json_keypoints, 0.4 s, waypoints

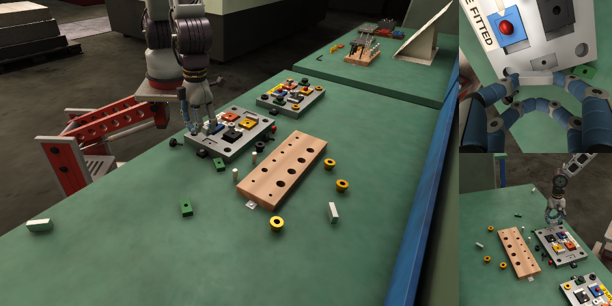R 453 -409 82, 0 0 -100, 61 -79 0, 37, tips 18 -25 146, 18 28 147, -18 5 140, -18 -5 140. Base. Camera 553 -1070 503, -1 79 -61, 100 3 2
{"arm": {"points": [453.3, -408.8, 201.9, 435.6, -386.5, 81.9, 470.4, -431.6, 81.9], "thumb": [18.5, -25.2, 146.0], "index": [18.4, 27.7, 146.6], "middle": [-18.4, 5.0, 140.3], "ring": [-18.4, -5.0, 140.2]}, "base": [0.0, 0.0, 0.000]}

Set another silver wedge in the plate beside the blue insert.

{"arm": {"points": [469.7, -366.9, 195.9, 452.1, -354.4, 76.0, 486.0, -379.2, 75.8], "thumb": [18.4, 4.7, 133.1], "index": [18.4, -16.3, 124.6], "middle": [-18.4, -14.0, 129.3], "ring": [-18.4, 14.0, 129.2]}, "base": [0.1, 0.1, 0.000]}
